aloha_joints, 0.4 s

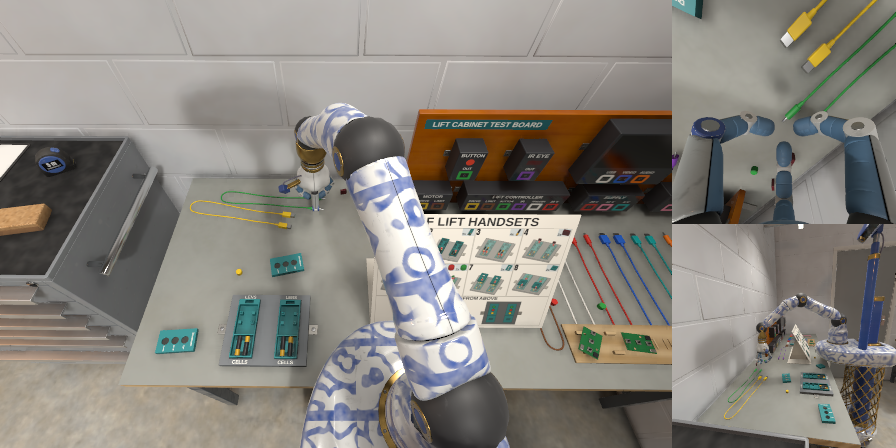R joints -21 57 1 72 0 49 15, 608 214 69, 4 2 -100, 99 11 4, 24, tips 0 -20 133, 17 10 133, -17 10 133. Torso joints 580. Base. Camera 12 151 793, 58 0 -82, 0 -100 0
[-0.362, 0.994, 0.012, 1.249, -0.006, 0.858, 0.266, 0.17, 0.000, -0.020, 0.133, 0.017, 0.010, 0.133, -0.017, 0.010, 0.133, 0.580, 0.000, 0.000, 0.000]

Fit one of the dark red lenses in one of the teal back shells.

[-0.208, 1.204, 0.047, 0.848, -0.043, 1.043, 0.001, 0.17, 0.000, -0.020, 0.132, 0.017, 0.010, 0.133, -0.018, 0.010, 0.133, 0.580, 0.000, 0.000, 0.000]
